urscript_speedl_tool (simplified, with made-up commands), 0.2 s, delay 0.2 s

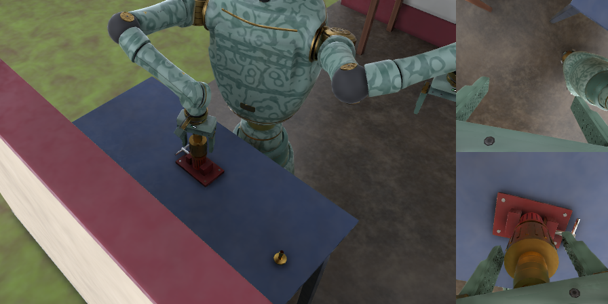R -88 984 896, -1 100 1, -95 -1 30, 78. L 576 775 815, 0 100 0, -88 0 47, 110. Base. Camera 1099, 1 75 66, 100 -1 0

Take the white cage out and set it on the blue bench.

right: speedl(in_tool([-0.002, 0.000, 0.006, 0.02, 0.03, 2.07]), a=5)
right: rq_move(74)
left: speedl(in_tool([0.000, 0.000, 0.000, 0.00, 0.00, 0.00]), a=5)
left: rq_move(0)
set_base([0.000, 0.000, 0.00])
